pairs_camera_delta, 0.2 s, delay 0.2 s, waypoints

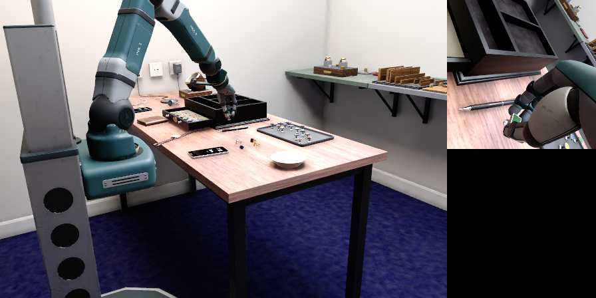R 20 -137 1486, 13 94 32, 47 -34 81, 10, tips 15 33 125, 22 58 126, 4 58 125. Base. Camera 419, -3 -95 -31

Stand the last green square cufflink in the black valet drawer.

position x=-93 y=-9 z=+36 rotation rx=-0.1 ry=-9.0 rz=-2.4 grip=-10 thumb thumb_x=+2 thumb_y=+8 thumb_z=-2 index index_x=-1 index_y=-6 index_z=-2 middle middle_x=+0 middle_y=-3 middle_z=-1 | base forward=+0 left=+0 turn_left=+0.0
